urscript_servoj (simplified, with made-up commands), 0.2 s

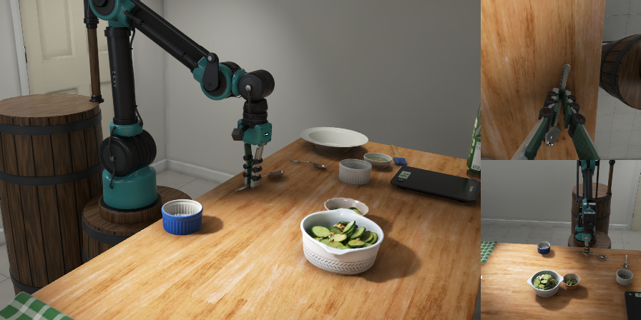R joints -3 -3 118 0 90 -71, 634 -16 21, 0 0 -100, -97 26 0, 9. Camera 1191 -1053 499, -47 82 -34, 86 51 4
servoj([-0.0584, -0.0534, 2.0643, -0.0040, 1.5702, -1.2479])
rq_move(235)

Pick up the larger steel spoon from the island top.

servoj([-0.0377, -0.0755, 2.0082, -0.0041, 1.5747, -1.2728])
rq_move(255)
